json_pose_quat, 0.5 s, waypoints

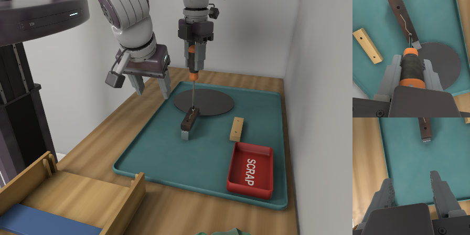R 489 -129 206, -1 48 -88, 100 1 -1, 55. L 533 82 206, 1 1 -100, -83 55 0, 30. Base. Camera 714 -661 456, -26 83 -49, 95 30 0
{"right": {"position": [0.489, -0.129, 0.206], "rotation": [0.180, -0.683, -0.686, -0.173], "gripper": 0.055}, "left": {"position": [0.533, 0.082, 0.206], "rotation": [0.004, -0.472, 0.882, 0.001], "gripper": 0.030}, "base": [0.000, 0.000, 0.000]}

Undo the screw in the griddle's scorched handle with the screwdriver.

{"left": {"position": [0.531, 0.078, 0.202], "rotation": [0.002, -0.874, 0.485, -0.002], "gripper": 0.021}}
